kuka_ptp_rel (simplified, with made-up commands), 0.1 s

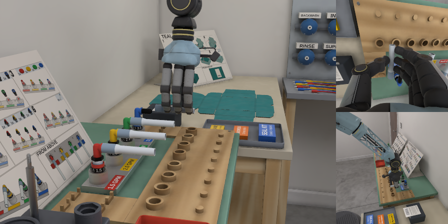R joints 50 47 22 98 -10 39 -95, 657 -341 95, 7 16 -98, 36 92 18, 8, tips 0 -17 175, 30 14 178, 0 14 177, -30 15 178. Torso joints 602. Camera 844 692 375, -14 -95 -28, -99 15 0

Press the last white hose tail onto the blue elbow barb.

PTP_REL {A1 -0.70, A2 -0.30, A3 -0.03, A4 0.57, A5 -0.06, A6 -0.38, A7 0.63}
GRIP(0.0)
